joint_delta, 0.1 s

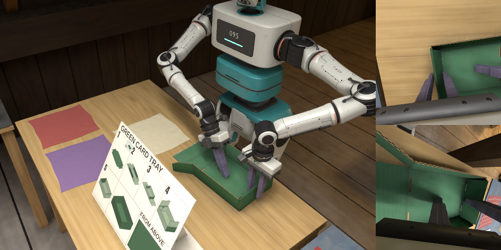R joints 66 -6 -96 74 -107 51 -100, 376 233 16, -1 51 -86, -4 86 50, 0. L joints 86 76 -110 113 -99 68 41, 370 375 37, 0 -1 -100, 5 -100 1, 29. Torso joints 394. Base. Camera 1053 871 920, -50 -64 -59, -79 62 0

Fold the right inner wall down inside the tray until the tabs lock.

R489490492479505500489501 L497498497493495501500499 T499 B500500500
